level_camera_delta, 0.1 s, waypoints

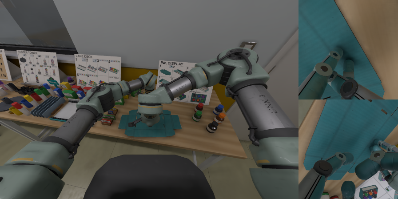R 3 457 309, 0 94 35, 1 -35 94, 9, tips 0 1 147, 17 9 108, -16 9 108. L 4 551 466, 1 99 -11, 1 11 99, 29, tips 0 -34 130, 12 -12 156, -15 -8 155. Base. Head 0 44. Camera 1415, 0 69 72, 100 0 0

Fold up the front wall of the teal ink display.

R499522474501500500500t500500500i500500500m500500501 L499515499500500501502t500500500i502496501m496504501 B500500500
